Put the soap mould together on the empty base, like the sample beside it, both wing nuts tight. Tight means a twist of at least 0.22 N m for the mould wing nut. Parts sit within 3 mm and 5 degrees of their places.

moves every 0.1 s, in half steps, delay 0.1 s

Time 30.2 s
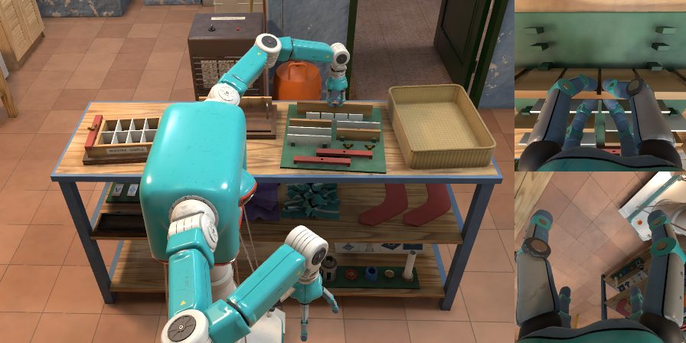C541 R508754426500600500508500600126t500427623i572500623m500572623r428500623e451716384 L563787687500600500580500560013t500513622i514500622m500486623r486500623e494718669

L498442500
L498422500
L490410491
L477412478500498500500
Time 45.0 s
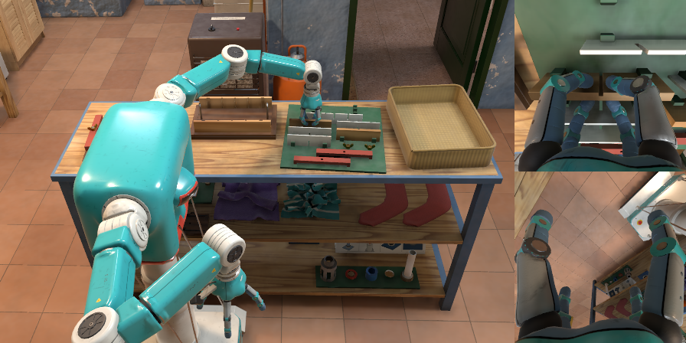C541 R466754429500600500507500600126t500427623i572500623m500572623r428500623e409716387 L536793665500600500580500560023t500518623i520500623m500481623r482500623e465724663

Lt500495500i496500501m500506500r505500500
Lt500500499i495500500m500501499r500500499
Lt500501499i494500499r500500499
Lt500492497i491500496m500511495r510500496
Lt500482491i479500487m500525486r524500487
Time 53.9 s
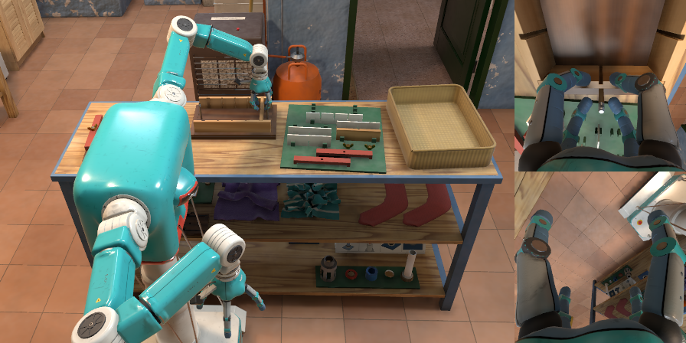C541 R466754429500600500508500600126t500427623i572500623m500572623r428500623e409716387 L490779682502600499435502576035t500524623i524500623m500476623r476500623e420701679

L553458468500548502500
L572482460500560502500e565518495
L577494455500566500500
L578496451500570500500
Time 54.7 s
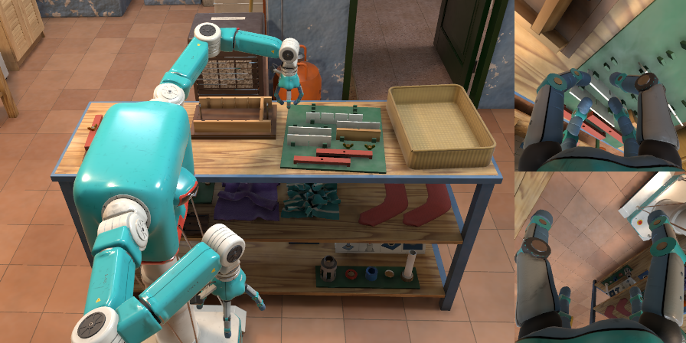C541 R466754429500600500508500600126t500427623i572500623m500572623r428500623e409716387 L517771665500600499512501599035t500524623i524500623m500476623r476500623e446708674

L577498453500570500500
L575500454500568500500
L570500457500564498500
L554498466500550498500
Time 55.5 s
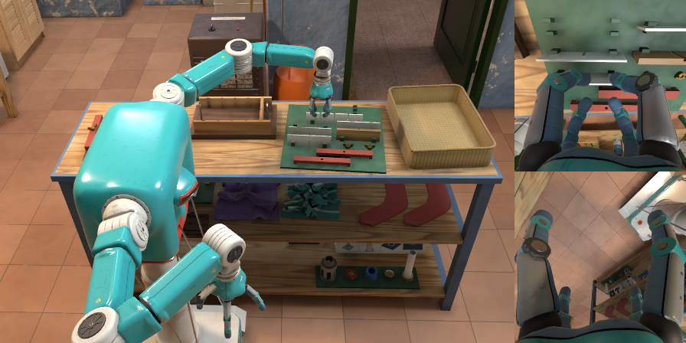C541 R466754429500600500508500600126t500427623i572500623m500572623r428500623e409716387 L543771649499600500580500560035t500524623i524500623m500476623r476500623e471716657

hold
hold
hold
L498498501
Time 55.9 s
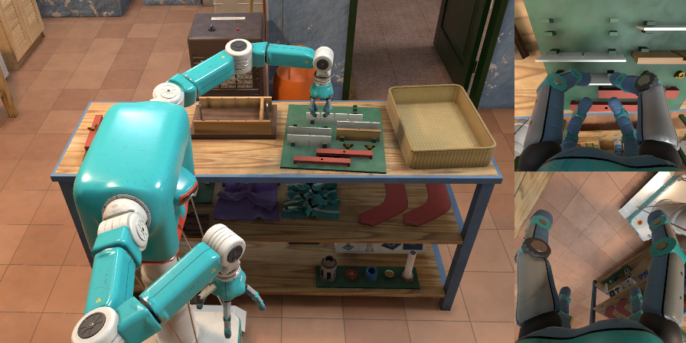C541 R466754429500600500508500600126t500427623i572500623m500572623r428500623e409716387 L543771649500600500580500560035t500524623i524500623m500476623r476500623e471716657

hold
hold
hold
B504500500
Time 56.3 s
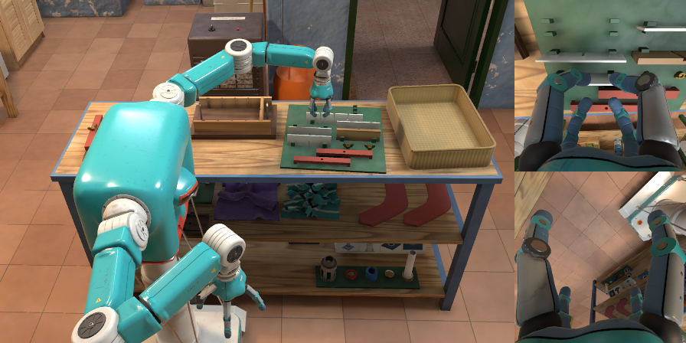C541 R466754429500600500508500600126t500427623i572500623m500572623r428500623e409716387 L543771649500600500580500560035t500524623i524500623m500476623r476500623e471716657

B515500500
B530500500
B543500498
B551499497
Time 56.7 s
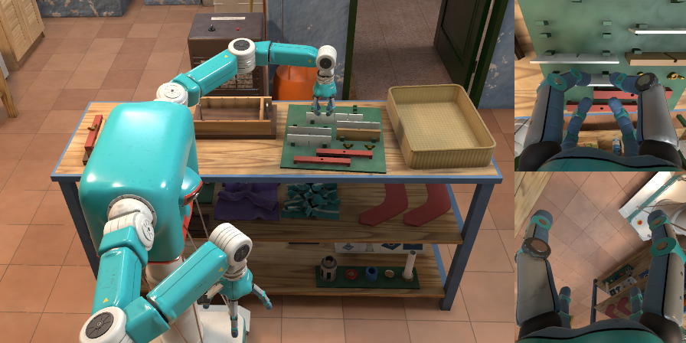C541 R472753429500600500507500600126t500427623i572500623m500572623r428500623e417716387 L549770650500600500580500561035t500524623i524500623m500476623r476500623e477716657

B554499497
L496496501 B551499497
B543499497
B532499497
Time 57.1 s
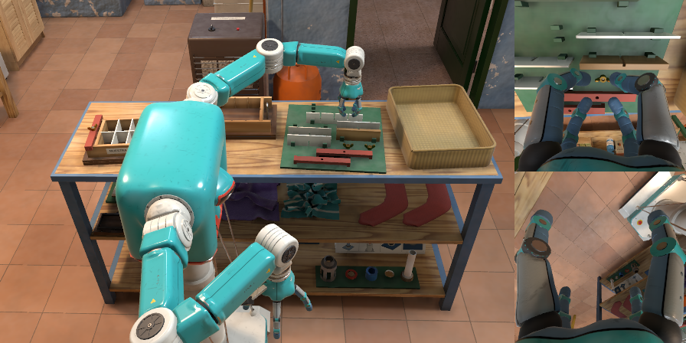C541 R498754428499600500507500600126t500427623i572500623m500572623r428500623e442716385 L575772648500600500580500560035t500524623i524500623m500476623r476500623e504716656

L492494500500500500500 B517499499
hold
hold
hold
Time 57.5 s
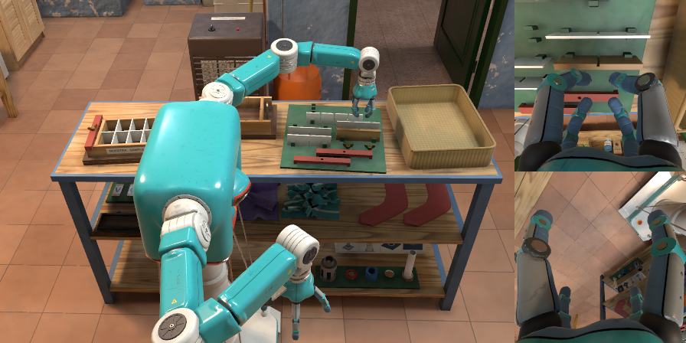C541 R503754427500600500508500600126t500427623i572500623m500572623r428500623e446715385 L581771647500600500580500560035t500524623i524500623m500476623r476500623e509715655

L504500499
hold
hold
hold
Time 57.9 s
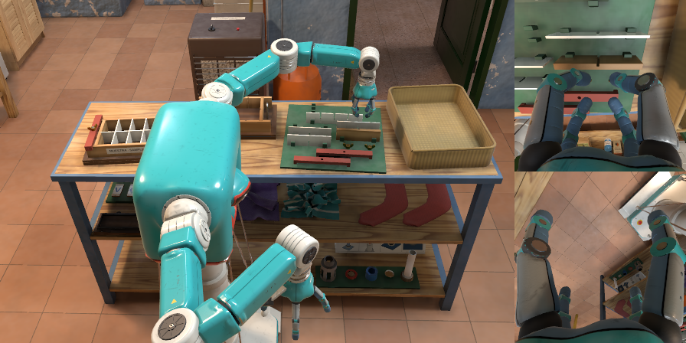C541 R504754427500600500508500600126t500427623i572500623m500572623r428500623e446716385 L581771646499600500580501560035t500524623i524500623m500476623r476500623e509716655

hold
L498514500 B500500500
L496532501
L494554501
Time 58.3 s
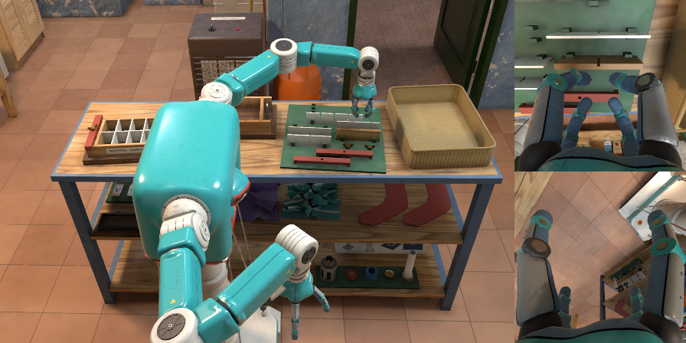C541 R503754427500600500508500600126t500427623i572500623m500572623r428500623e446716385 L581774646499600500580500560035t500524623i524500623m500476623r476500623e509717655

L494570501
L496566501
L498554500
L498540500500498498500
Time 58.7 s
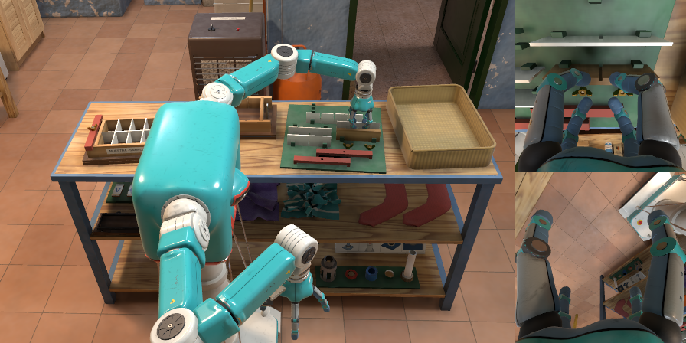C541 R503754427500600500508500600126t500427623i572500623m500572623r428500623e446716385 L580786647499600500580501560035t500524623i524500623m500476623r476500623e509722656

L498528500
hold
hold
L498498500
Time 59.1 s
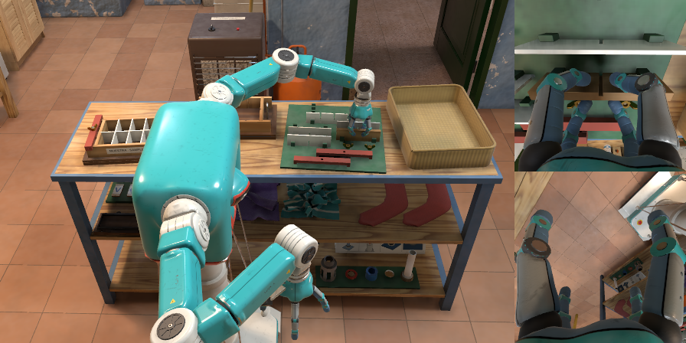C541 R503754427500600500508500600126t500427623i572500623m500572623r428500623e446716385 L580793646500600500580500561035t500524623i524500623m500476623r476500623e509725655

hold
hold
hold
L500496500
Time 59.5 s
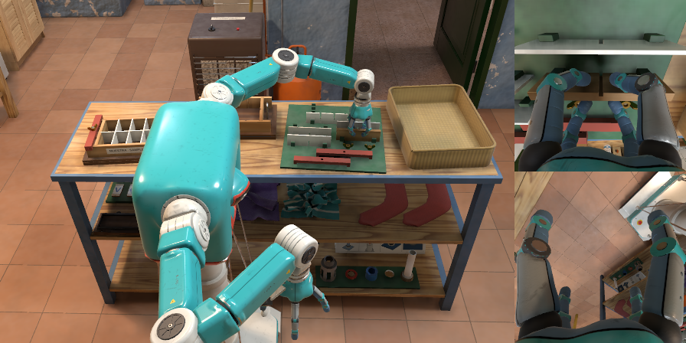C541 R503754427500600500508500600126t500427623i572500623m500572623r428500623e446716385 L580793646500600500580500561035t500524623i524500623m500476623r476500623e509725655

hold
hold
hold
Lt500495500i496500500m500506500r505500500
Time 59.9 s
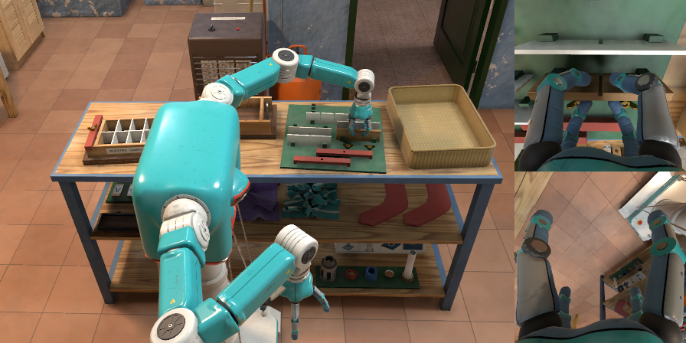C541 R503754427500600500508500600126t500427623i572500623m500572623r428500623e446716385 L580793646500600500580500561035t500524623i524500623m500476623r476500623e509725655

hold
Lt500495500i496500500m500506500r505500500
Lt500495500i495500500m500506500r505500500
Lt500495500m500506500r505500500
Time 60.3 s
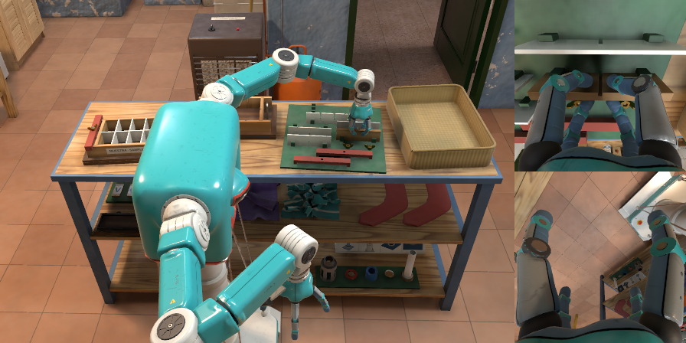C541 R503754427500600500508500600126t500427623i572500623m500572623r428500623e446716385 L580793646500600500580500561025t500519623i521500623m500481624r480500623e509725655

Lt500495500i495500500m500506500r505500500
Lt500499500i495500500m500502499r506500500
Li497500500m500501499r501500499
Lt500489494i486500493m500517491r515500492
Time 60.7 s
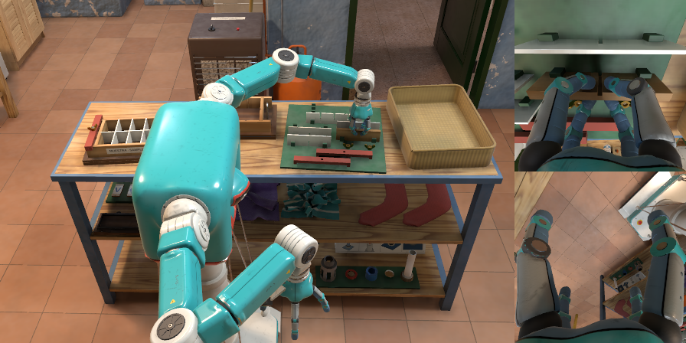C541 R503754427500600500508500600126t500427623i572500623m500572623r428500623e446716385 L580793646500600500580500561018t500516624i517500624m500484624r484500624e509725655

Lt500479488i474500483m500529481r527500482
Lt500473481i466500473m500536471r535500472
Lt500475482i468500474m500535472r533500473
L498488500i468500475
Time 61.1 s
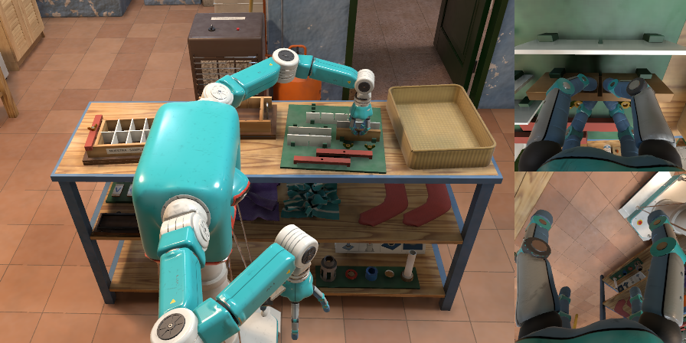C541 R503754427500600500508500600126t500427623i572500623m500572623r428500623e446716385 L580793646500600500580500561013t500513622i514500622m500487623r486500623e509725655

L498474500t500476484
L500460500
L500450500
L498434501500502500500
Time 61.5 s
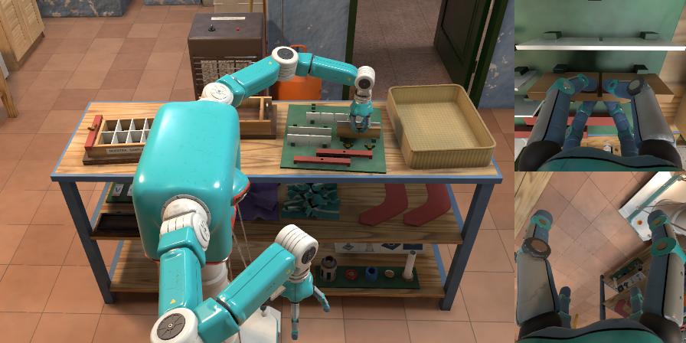C541 R503754427500600500508500600126t500427623i572500623m500572623r428500623e446716385 L580789646500600500580500561013t500513622i514500622m500487623r486500622e509723656

L495414503500504500500
L484406508500512500500
L467414519500528500500
L446436534498544500500
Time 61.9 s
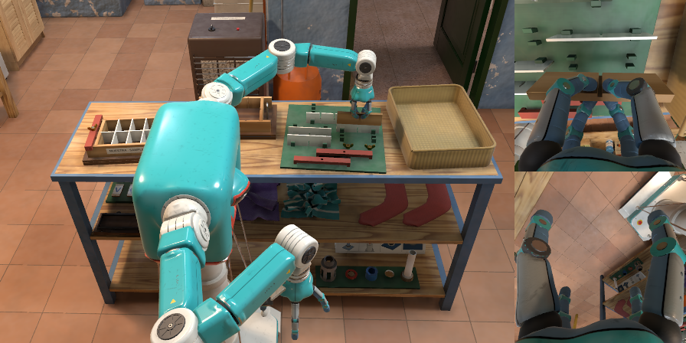C541 R503754427500600500508500600126t500427623i572500623m500572623r428500623e446716385 L579772647500600500582500557013t500513622i514500622m500487623r486500622e507716657

L432464543498558500500
L425486547500564500500
L423494547500566500500
L423496547500566502500
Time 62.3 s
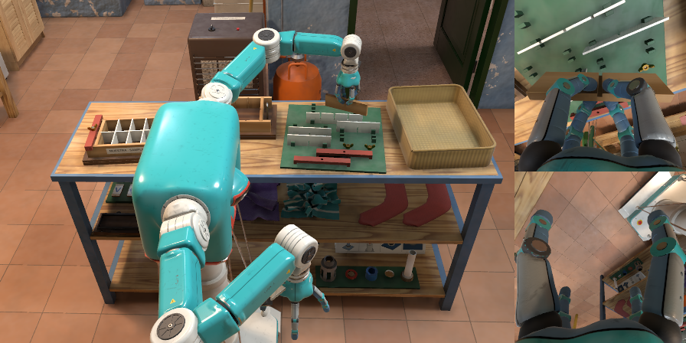C541 R503754427500600500508500600126t500427623i572500623m500572623r428500623e446716385 L564764657501600500599499514013t500513622i514500622m500487623r486500622e489710669

L422496549500566502500
L422498549500566500500
L425498547498566500500
L425496547500564500500
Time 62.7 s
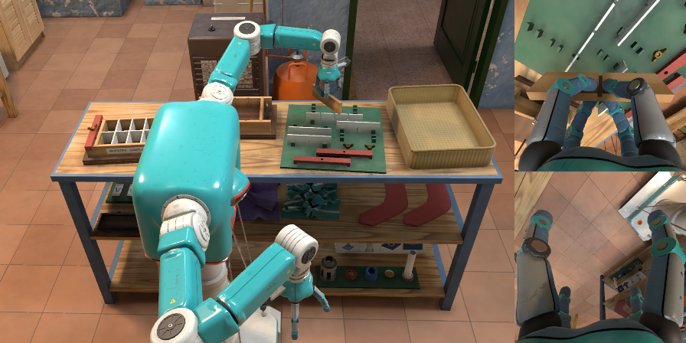C541 R503754427500600500508500600126t500427623i572500623m500572623r428500623e446716385 L547764668500600500594500466013t500513622i514500622m500487623r486500622e472705675

L427496546500562502500
L437498538500554502500
L454498528500540500500
L473496516500524500500
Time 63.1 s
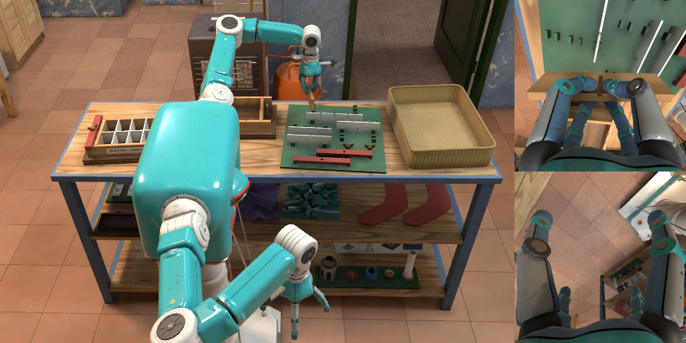C541 R503754427500600500508500600126t500427623i572500623m500572623r428500623e446716385 L534764676500600500574500432013t500513622i514500622m500487623r486500622e462701676

L488496505
hold
hold
L500498500500500500500
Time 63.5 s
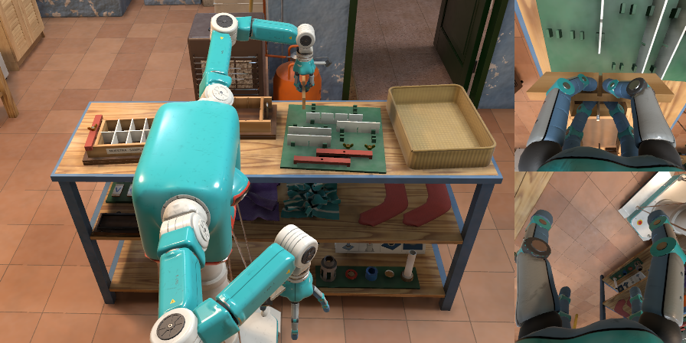C541 R503754427500600500508500600126t500427623i572500623m500572623r428500623e446716385 L530764678500600500566500425013t500513622i514500622m500487623r486500622e458700676

B498500500
B491500500
Li468500474 B481500500
B471500500
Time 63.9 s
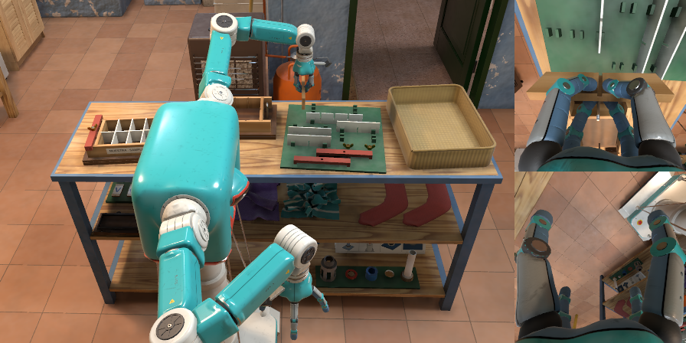C541 R501754427499600500508500600126t500427623i572500623m500572623r428500623e442716385 L528764678500600500566500425013t500513622i514500622m500487623r486500622e454700676

B462500500
B454500500
B447500500
B441500501
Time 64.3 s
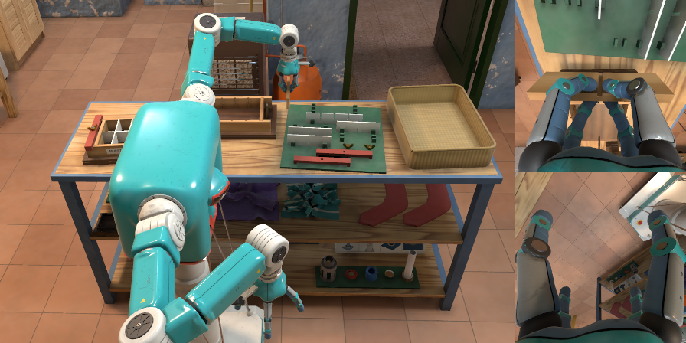C541 R486754428499600500508500600126t500427623i572500623m500572623r428500623e428716386 L513764680500600500566500425013t500513622i514500622m500487623r486500622e441700677

B436500501
B433500501
B432500501
B432500501
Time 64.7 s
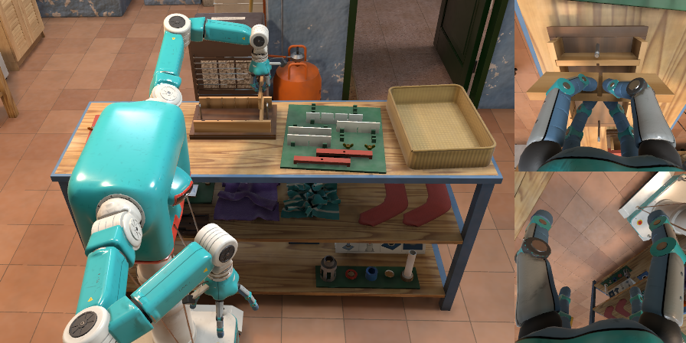C541 R455754430500600500508500600126t500427623i572500623m500572623r428500623e394716389 L482764682500600500566500425013t500513622i514500622m500487623r486500622e406700680

B434500501
B438500501
B443500501
B449500501
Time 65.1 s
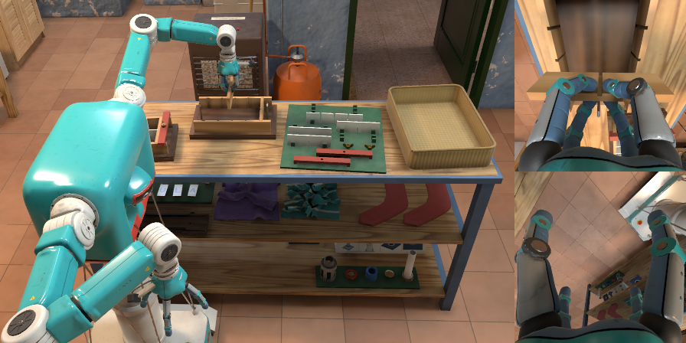C541 R427754432500600500508500600126t500427623i572500623m500572623r428500623e367716391 L454764684500600500566500425013t500513622i514500622m500487623r486500622e379700681

B456500502
B465500502
L502498500 B475500501
B485500500
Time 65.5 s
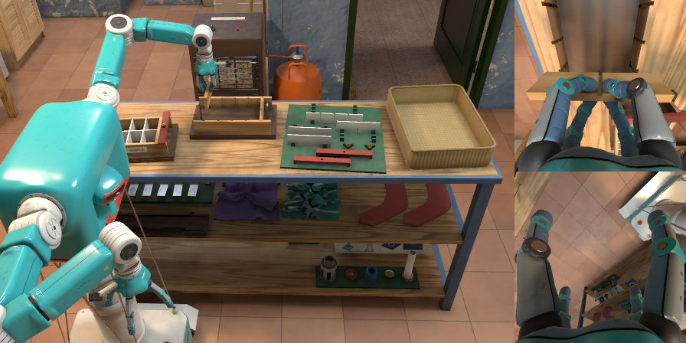C541 R410754434500600500508500600126t500427623i572500623m500572623r428500623e354716392 L437764685500600500566499425013t500513622i514500622m500487623r486500622e366700682

hold
hold
hold
hold
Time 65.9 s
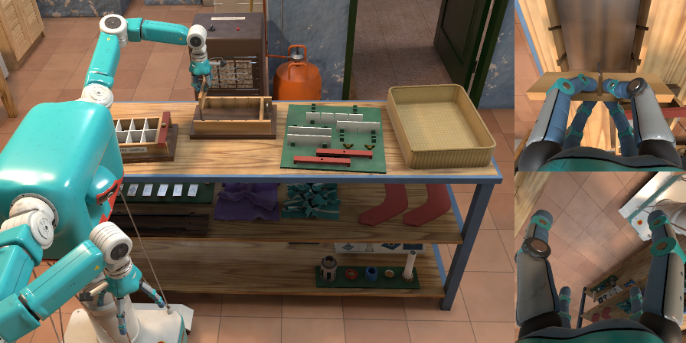C541 R407754434500600500508500600126t500427623i572500623m500572623r428500623e350716392 L434764685500600500566500425013t500513622i514500622m500487623r486500622e362700683

L498508501502500500500
L501524502503498503500
L501540502
L501546502
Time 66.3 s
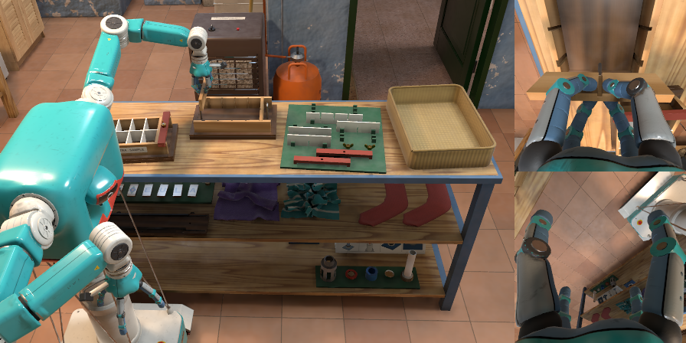C541 R407754434500600500508500600126t500427623i572500623m500572623r428500623e350716392 L434768686499600501567502426013t500513622i514500622m500487623r486500622e363701683

L498540501t500477485i467500473
L498526500
L500512500
L500502500
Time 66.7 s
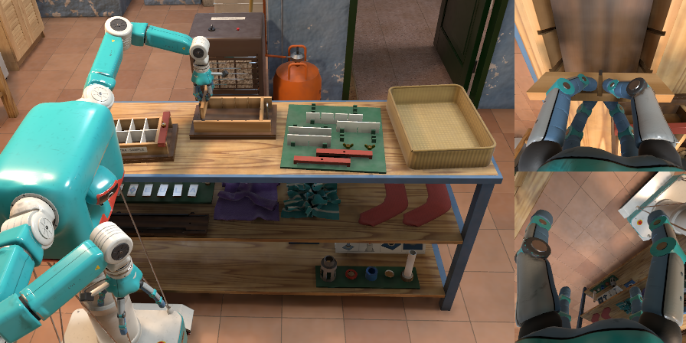C541 R407754434500600500508500600126t500427623i572500623m500572623r428500623e350716392 L434775686499600501567502426013t500513622i514500622m500487623r486500622e364702683

hold
hold
hold
L498500500502500500500
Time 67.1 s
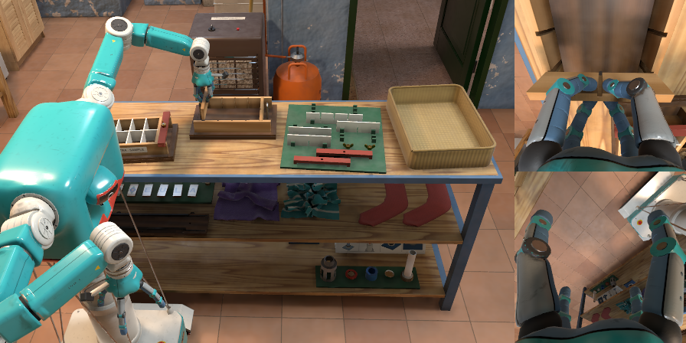C541 R407754434500600500508500600126t500427623i572500623m500572623r428500623e350716392 L434776686499600501567502426013t500513622i514500622m500487623r486500622e365703683

L497502497
L497504497
L498506500
L500508502
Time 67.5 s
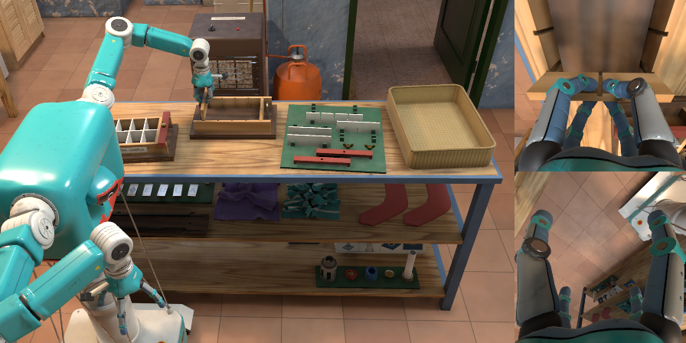C541 R407754434500600500508500600126t500427623i572500623m500572623r428500623e350716392 L434777686498600502567503426013t500513622i514500622m500487623r486500622e365703683

L500508500
L500504500
hold
hold
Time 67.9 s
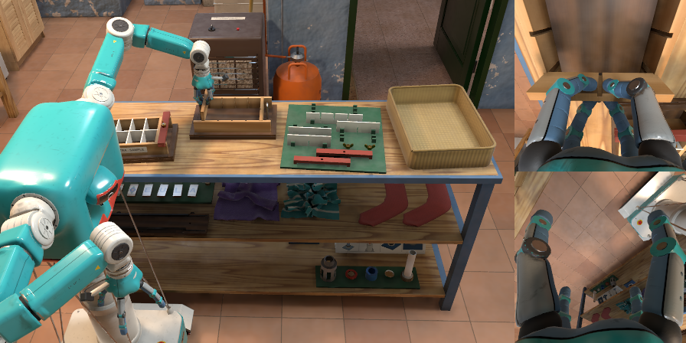C541 R407754434500600500508500600126t500427623i572500623m500572623r428500623e350716392 L434779686498600502567503426013t500513622i514500622m500487623r486500622e365703683

L498510500500500498500
L498524500
L500534500
L500538500
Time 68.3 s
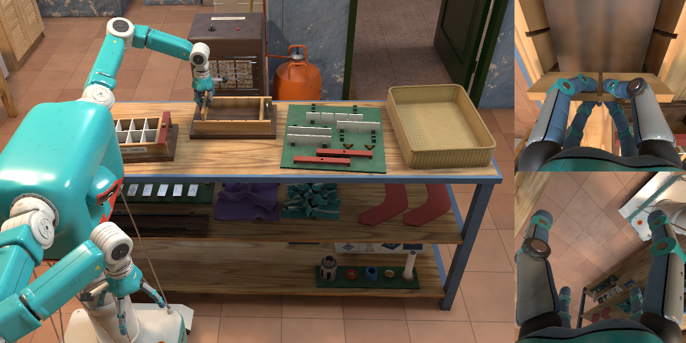C541 R407754434500600500508500600126t500427623i572500623m500572623r428500623e350716392 L434782686499600502567502426013t500513622i514500622m500487623r486500622e366704683

L500534502i467499472m499534473r533499473
L500526500
L498512500
hold
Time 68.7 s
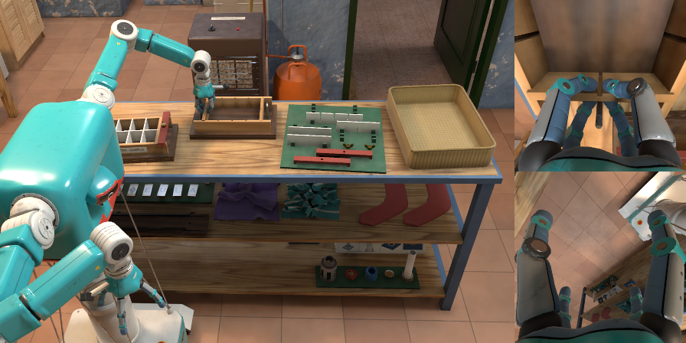C541 R407754434500600500508500600126t500427623i572500623m500572623r428500623e350716392 L434790686499600502567502426013t500513622i514500622m500487623r486500622e368706684

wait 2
Lt500488494i481500489m499520489r519500489
Lt500499500i499500500m500501500r501500500
Lt500501500i501500500m500499500r499500500
L500500500t500502500i503500500m500497500r497500500
Lt500503499i503500499m500497499r497500499
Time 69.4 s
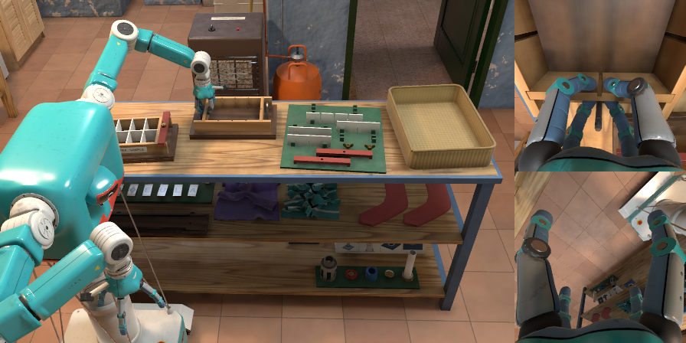C541 R407754434500600500508500600126t500427623i572500623m500572623r428500623e350716392 L434790686499600502567502426017t500515623i516500623m500485624r485500623e368706684

Lt500507500i507500500m500491500r493500500
Lt500508500i509500500m500491499r492500500
Li506500501m500493500
Lt500502500i502500500m500497500r497500500
